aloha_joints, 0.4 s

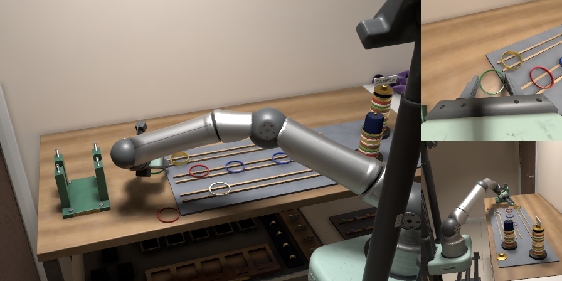R joints -51 61 26 51 -71 89 -76, 507 526 36, 63 -40 -66, -44 -89 12, 59. Torso joints 440. Camera -667 688 856, 81 -23 -53, -29 -96 -2
[-0.894, 1.070, 0.462, 0.894, -1.235, 1.549, -1.322, 0.54, 0.440]

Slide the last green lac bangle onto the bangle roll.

[-0.791, 0.849, 0.467, 1.201, -1.141, 1.566, -1.173, 0.48, 0.440]
